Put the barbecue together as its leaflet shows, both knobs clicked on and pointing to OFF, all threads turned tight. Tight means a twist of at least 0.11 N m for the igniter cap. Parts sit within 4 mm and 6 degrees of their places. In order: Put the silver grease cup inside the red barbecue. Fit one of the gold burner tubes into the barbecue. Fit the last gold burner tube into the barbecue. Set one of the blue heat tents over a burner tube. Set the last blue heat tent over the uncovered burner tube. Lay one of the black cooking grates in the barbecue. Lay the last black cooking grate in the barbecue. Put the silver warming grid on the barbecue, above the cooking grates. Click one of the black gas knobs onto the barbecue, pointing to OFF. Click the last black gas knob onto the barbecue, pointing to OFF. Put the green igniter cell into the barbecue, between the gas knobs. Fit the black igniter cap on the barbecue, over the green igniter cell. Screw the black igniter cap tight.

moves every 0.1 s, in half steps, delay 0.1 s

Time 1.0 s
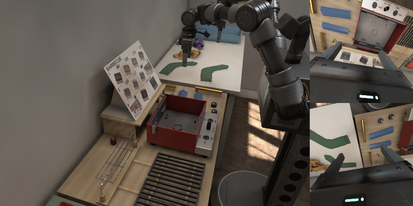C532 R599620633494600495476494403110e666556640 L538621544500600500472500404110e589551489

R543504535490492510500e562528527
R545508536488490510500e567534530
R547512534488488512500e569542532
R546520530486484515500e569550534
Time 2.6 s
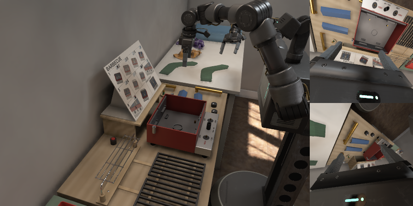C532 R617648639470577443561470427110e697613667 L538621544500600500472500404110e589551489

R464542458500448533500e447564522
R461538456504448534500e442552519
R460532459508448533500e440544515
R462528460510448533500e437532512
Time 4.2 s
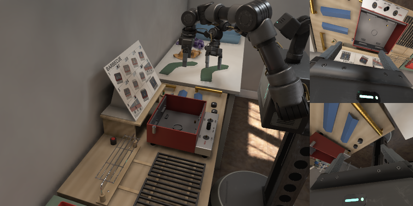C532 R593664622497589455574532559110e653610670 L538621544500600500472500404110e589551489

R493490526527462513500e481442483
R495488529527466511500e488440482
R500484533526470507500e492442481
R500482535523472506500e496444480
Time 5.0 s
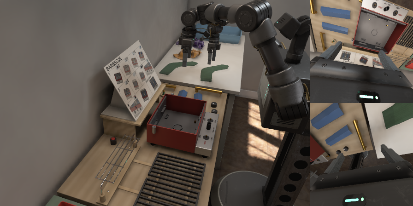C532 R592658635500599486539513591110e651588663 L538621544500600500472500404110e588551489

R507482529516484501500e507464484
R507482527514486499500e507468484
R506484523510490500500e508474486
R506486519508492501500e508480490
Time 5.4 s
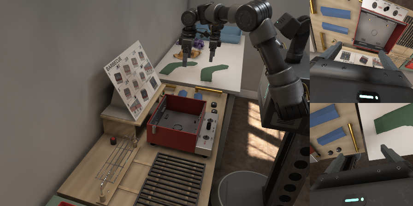C532 R594654641500600496530504595110e652582660 L538621544500600500472500404110e589551489

R505490515508494501500e507484493
R504494509e503490493
R503496504504498499500
hold
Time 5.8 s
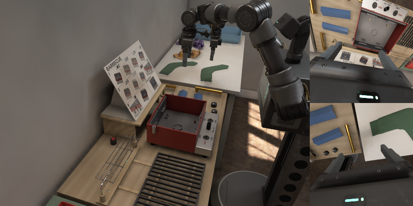C532 R595653643500600500528500596110e653580659 L538621544500600500472500404110e589551489

hold
R500500500
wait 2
B500500505
B500500516
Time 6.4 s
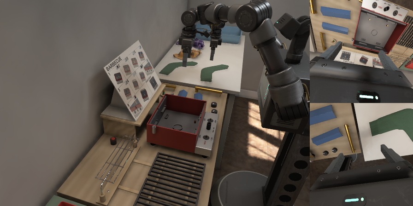C532 R594653643500600500527500596110e653579659 L538621543500600500473500404110e589551489

B500500532
R497498496 L497500494 B500500546
R495498495 B500500557
L499500494 B500500564
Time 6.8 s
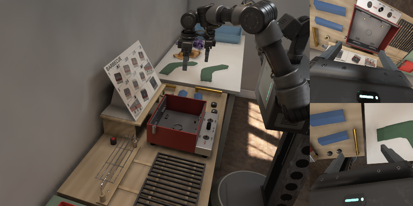C532 R577653632500600500514500599110e634579656 L535621526500600500485500401110e592551479

B500500570
B500500571
B500500571
R500500498 L500500498 B500500565
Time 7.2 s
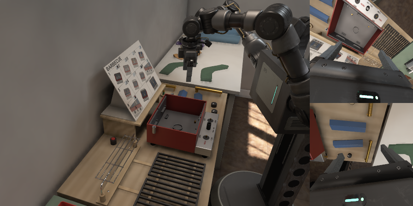C532 R553653610500600500493500600110e603579645 L535621498500600500507500400110e601551463

B500500557
B500500547
R503500504 B500500535
L501498504 B500500520
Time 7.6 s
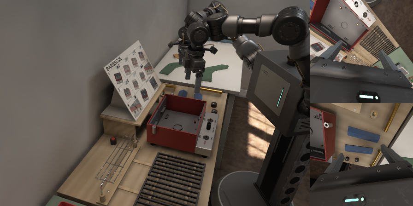C532 R540653592500600501478499598110e584579634 L538621478500600500522500402110e609551454

R503500504 B502500504
R503500504 L501500506 B508500486
R501500504 B518499468
R497502505 B528499452
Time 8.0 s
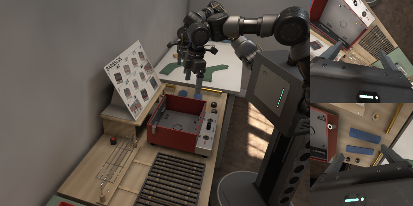C532 R540652596500600501481499598110e585579636 L535620482499600500518500402110e603551456

R495504505 L492502503 B535498443
L492502503 B538498438
B539498437
B536498442
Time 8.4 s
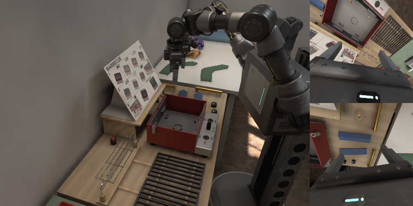C532 R541653616500600500500500600110e593580647 L514621505500600500500500400110e578551466

B529499450
B520499466
B510500483
R503496495
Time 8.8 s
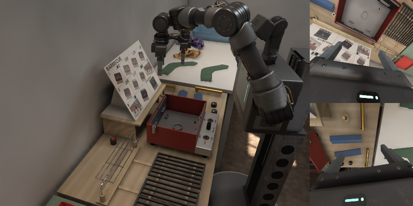C532 R544653628500600500511500599110e600580653 L505621521500600500489500401110e564551475

R503496493 L505498493
hold
hold
hold
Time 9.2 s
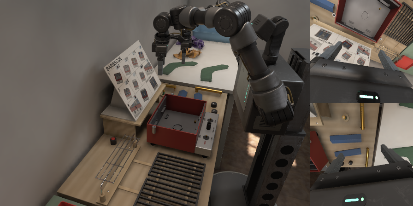C532 R544653627500600500510500599110e599580653 L506621519500600500489500401110e564551474

hold
L502498498
hold
hold
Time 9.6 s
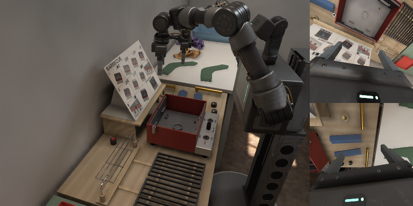C532 R544653627500600500510500599110e599580653 L506621519500600500489500401110e564551474

R498500500
R500500500500500500460
R494506499500500500460 L501504492500494500500
R484514499500500502460 L502510477500486500500
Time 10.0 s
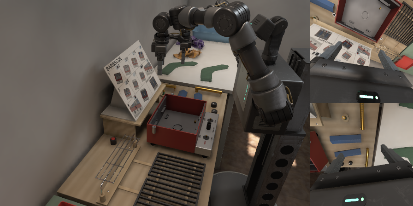C532 R544653627500600500511500599097e599580652 L505621519500600500490500400110e564551474

R459530497501500504467 L505522452500472500500
R434546496501502504500 L507536426500456500500
R416562495501502506500 L506546403500440500500
R404572495501502508500 L508554391500432500500e472500393
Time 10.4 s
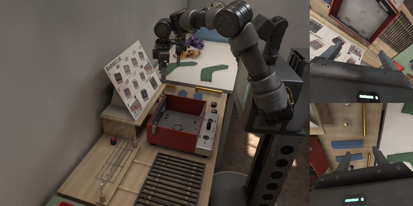C532 R532662627498600501511500599064e589583650 L507628506500600500518500402110e562549462

R397578495502502510500 L511556384500428500500e454518374
R393578495502502510500 L513556384500426500500e446536364
R393580495500502510500e420556472 L511556382500426498500e448550363
R396578497500502510500e422570474 L511558382500428498500e460554373
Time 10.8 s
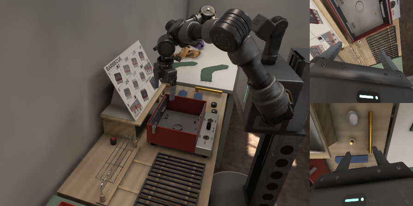C532 R512677626492600501513500599064e573591644 L509639483500600501564501423110e553555435

R402574498499504508500e427572471 L511558384500426498500e471560377
R410568498501502508500 L511556386498426500500e487554386
R431552499501502508500 L511556384498426500500
R453534499e471542485 L513556384498428500500
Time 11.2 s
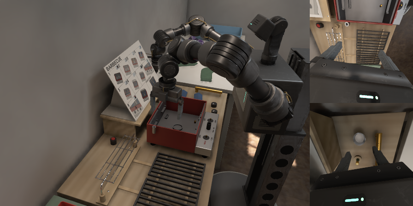C532 R494691625488599502514500599064e560602638 L511651460500600500594500465110e550566411

R475516498 L513556384500426500500
L513554386500428500500
R498500500500500502500 L511552392500432500500
L512550398500436498500e528544430
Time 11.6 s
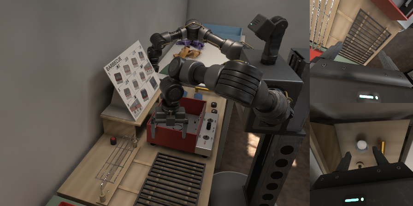C532 R491693625487599502515500599064e557606637 L513662437500600500599500514110e554576392

L508538423498450500500
L505524450498468500500
L503512475498484500500
hold
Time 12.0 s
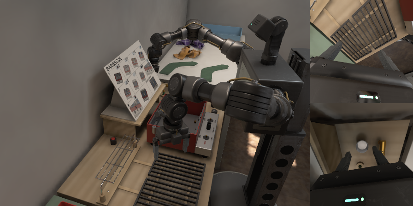C532 R491693625486599502515500599064e558606637 L514668425500600500592500540110e558582384

L500500498
L498500500500500500500
hold
R500502500
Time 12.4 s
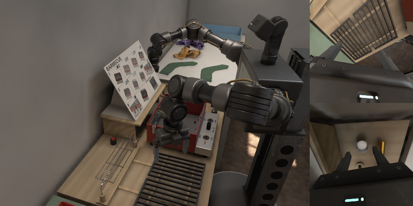C532 R491693625486599502515500599064e558606637 L514668425500600500592500540110e558582384

R500512500
R500526500
R500544502
R498556502
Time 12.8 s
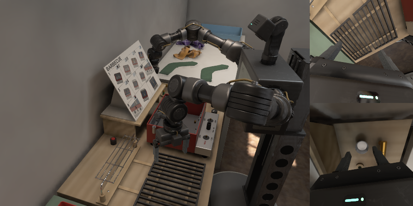C532 R491698625486599502515500599064e557609637 L514668425500600500592500540110e558582384

R498558502
R500550500
R502536498
R500522498
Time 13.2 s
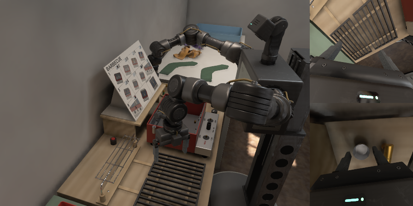C532 R491708626487599502515500599064e555615637 L514668425500600500592500540110e558582384

hold
R500502500
hold
hold
R500498500500500500497
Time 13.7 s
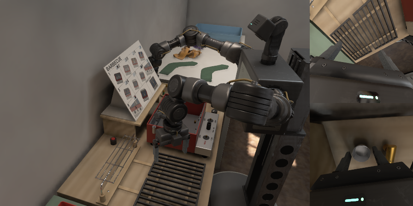C532 R491709625486599502515500599064e555616637 L514668425500600500592500540110e558582384

hold
R500500500500500500497
hold
R500500500500500500497
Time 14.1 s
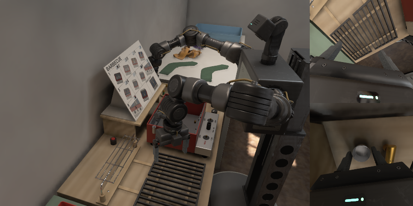C532 R491709625486599502515500599058e555616637 L514668425500600500592500540110e558582384

hold
R502500500500500500497
hold
R500500500500500500497
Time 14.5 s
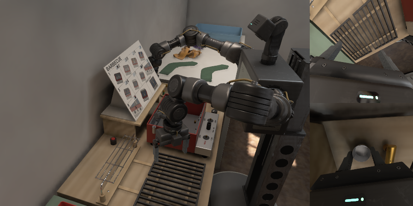C532 R491709625486599502515500599052e555616637 L514668425500600500592500540110e558582384

hold
R500500500500500500497
hold
R500496500
R500490500
